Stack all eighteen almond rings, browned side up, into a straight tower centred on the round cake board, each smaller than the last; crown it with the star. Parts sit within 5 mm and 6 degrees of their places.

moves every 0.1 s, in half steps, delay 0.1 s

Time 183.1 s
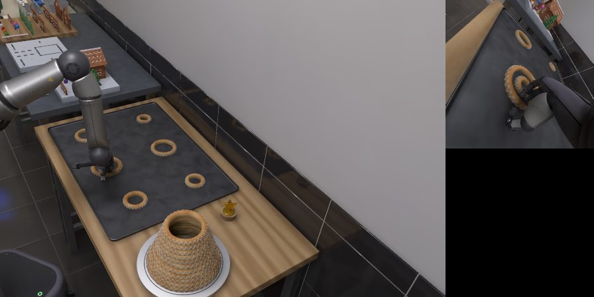C536 R411751535499600500491500600015t514519591i514558591m506537562r492534555e400636523

R497492521
R499492493
R501496470
R500510465
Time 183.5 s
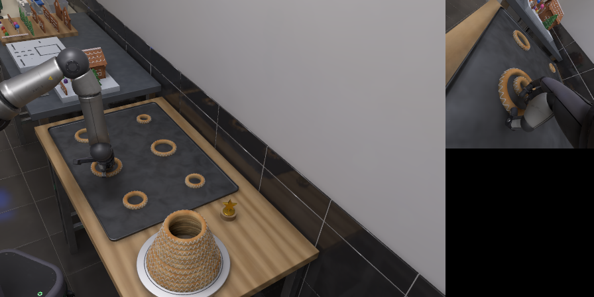C536 R410750539499600500491500600016t514519591i514559591m506537562r492534555e399635525

R500524476
R500524491
hold
hold
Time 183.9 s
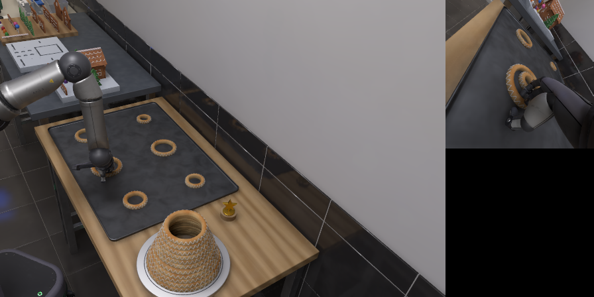C536 R411753535499600500491500600016t514519591i514559591m506537562r492534555e401638523

hold
hold
Rt500505500i500495501
hold
